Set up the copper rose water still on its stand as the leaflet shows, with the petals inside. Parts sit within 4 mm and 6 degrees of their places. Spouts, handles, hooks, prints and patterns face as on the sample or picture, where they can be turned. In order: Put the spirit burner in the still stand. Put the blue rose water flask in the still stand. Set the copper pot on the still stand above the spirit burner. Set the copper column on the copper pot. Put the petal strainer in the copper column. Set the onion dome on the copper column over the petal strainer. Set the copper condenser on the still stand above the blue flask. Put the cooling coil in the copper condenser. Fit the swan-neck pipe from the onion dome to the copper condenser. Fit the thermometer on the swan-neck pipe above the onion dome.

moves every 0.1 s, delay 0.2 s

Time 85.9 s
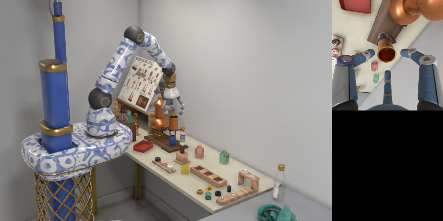C519 R513699819512599507581486557067t500459646i536521646m464521646e463586767

R492498500500499501500t500508500i493496500m507496500
R483496501499498501500t500502500i497499500m503498500
R471493503499496500500t500509498i488493497m512493497
R459491506499495501500t500504500i497498500m503498500
R451489508498494501500t500504501i497498501m503498501
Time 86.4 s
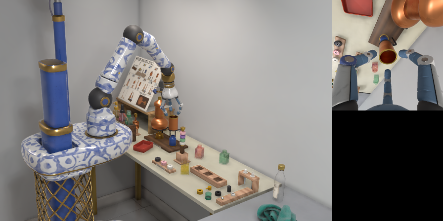C519 R506698820511599507579487560054t500465646i530517646m470518646e459584766

R448490510498492501500t500504499i494497499m505497499
R447492514497491502500t500514495i483490493m517490493
R449494518497490503500t500500501i501501501m499500501
R453496526498490503500t500495502
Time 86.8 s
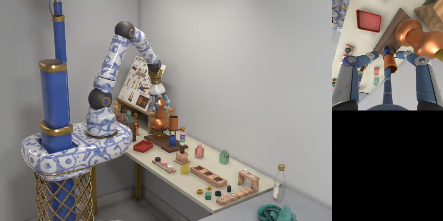C519 R487694823510599506573489567040t500471645i524514645m476514645e449579765

R458498533498491502500
R466500541498491502500i504502501
R472501547498491502500
R480503550498491503500
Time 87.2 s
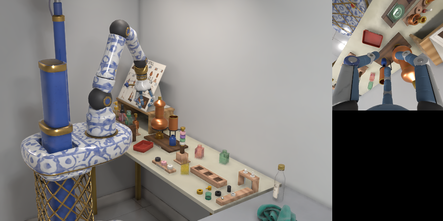C519 R468693835506600503564494577045t500469646i526515647m474515647e447581772

R486506551499491503500
R490518545499491502500
R492529536499491502500
R496535523500492502500
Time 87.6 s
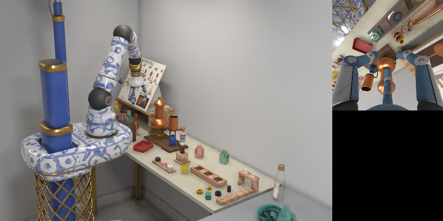C519 R460695856503600500553498585046t500469646i527515647m473515647e450592788

R499535512500493501500
R500526504501495501500
R500516501
R501506500501499500500
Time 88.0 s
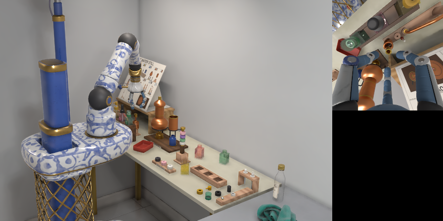C519 R458709864500600498543501590046t500469646i527515647m473515647e454601798

R500502499
hold
hold
R500505500t500502500i497498500m503498500
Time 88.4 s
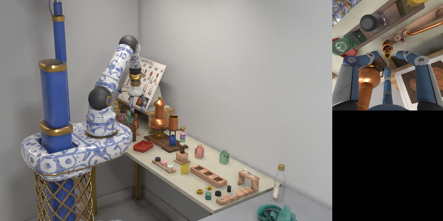C519 R458712865500600499542501591046t500469646i527515647m473515647e454602798

R500511500t500505500i495497500m505497500
R501515500m505497500
R501515500t500505500i495497500m505497500
R500513500t500505500i495497500m505497500
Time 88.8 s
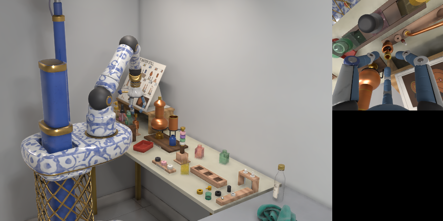C519 R458715865500600499542501591039t500472646i524514647m476513647e454604800

R500509500t500505500i495497500m505497500
Rt500505500i495497499m505497499
Rt500505500i495497499m505497499
R500500500t500505500i495498500m505497500
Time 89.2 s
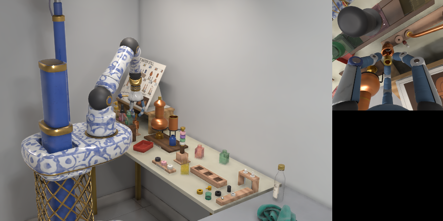C519 R459720865500600499542501591026t500478646i518510647m482510647e455606801

Rt500505500i496498500m504498500
R500500500499500500500t500505500i501500500m500501500
Rt500502499i496498498m505498498
Rt500506496i490494494m511494494
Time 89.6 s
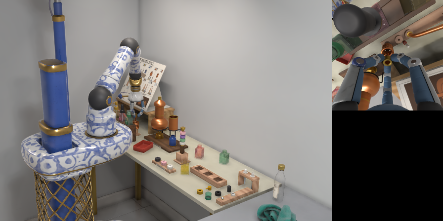C519 R459720865500600499542501591017t500483647i514508647m486508647e455606801

Rt500510494i484491491m516490491
hold
Rm513492492
R500498500
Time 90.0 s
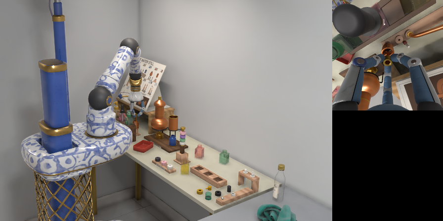C519 R459720865500600498542501591014t500484646i514508646m488507646e455606802

R500492500
R500485499
R500478499
R500474500
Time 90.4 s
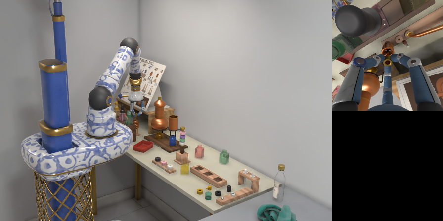C519 R459717865500600498542501591014t500484646i514507646m488507646e454605800

R501473498
R502473495
R503468487
R505463479
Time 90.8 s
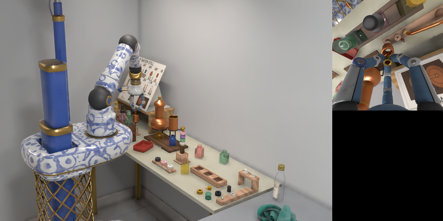C519 R459707864500600499542501591014t500484646i514507646m488507646e453599796

R508459474
R509458471
R510458470500500500500
R511459469
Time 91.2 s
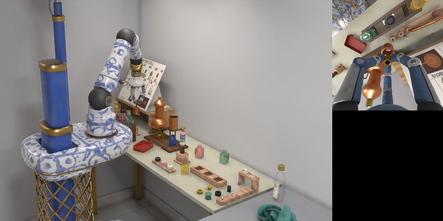C519 R461692855500600499542501591014t500484646i514507646m488507646e451588783

R514461467
R516464465
R520471462
R525478461
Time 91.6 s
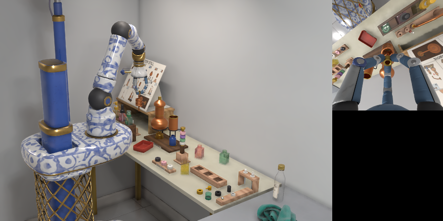C519 R467673840500600500542500591014t500484646i514507646m488507646e445579767

R533488464
R540496467
R546500475
R549500483
